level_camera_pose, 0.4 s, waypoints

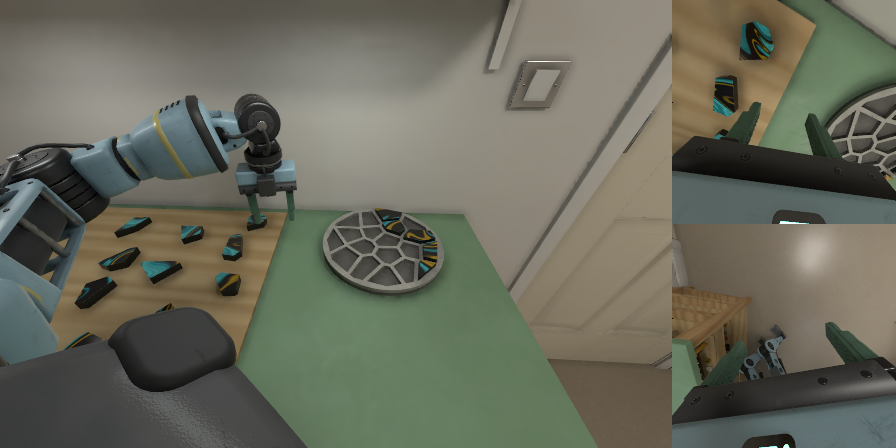R 459 281 -253, -1 100 0, 34 0 -94, 110. L -137 340 465, 0 100 0, 99 0 16, 63. Base. Head 40 38. Camera 423, 0 61 79, 100 0 0
R615570187499600500534500406110 L466585366500600500599500516063 B500500500 E500500

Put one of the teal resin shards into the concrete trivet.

L429585371500600500594500534063
